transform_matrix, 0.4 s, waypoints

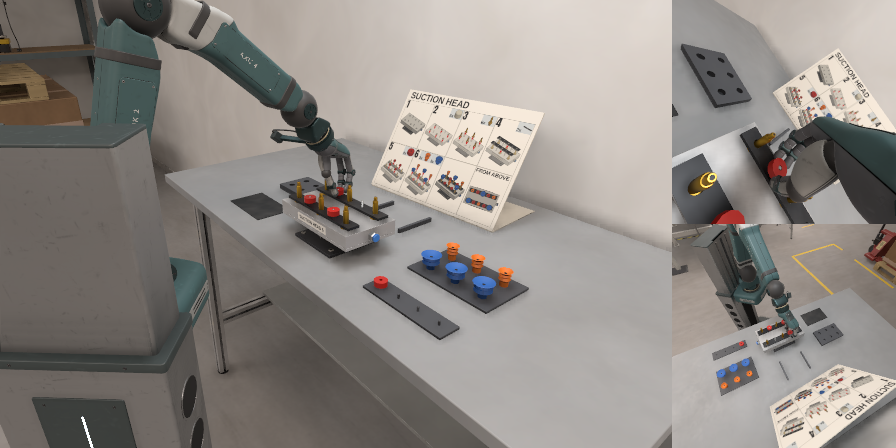R 419 -340 101, -6 -10 -99, 81 -58 1, 18, tips 10 31 123, 24 65 125, 6 63 124. Base. Camera -639 -385 511, 90 4 -43, 4 -100 -1
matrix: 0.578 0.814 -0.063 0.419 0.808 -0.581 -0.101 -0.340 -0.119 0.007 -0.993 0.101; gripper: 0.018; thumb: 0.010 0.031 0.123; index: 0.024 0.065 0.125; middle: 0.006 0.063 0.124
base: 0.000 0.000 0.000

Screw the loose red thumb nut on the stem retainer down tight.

matrix: 0.840 0.525 0.139 0.417 0.518 -0.851 0.083 -0.341 0.162 0.003 -0.987 0.102; gripper: 0.000; thumb: 0.020 0.063 0.110; index: 0.022 0.052 0.120; middle: 0.005 0.047 0.117
base: 0.000 0.000 0.001
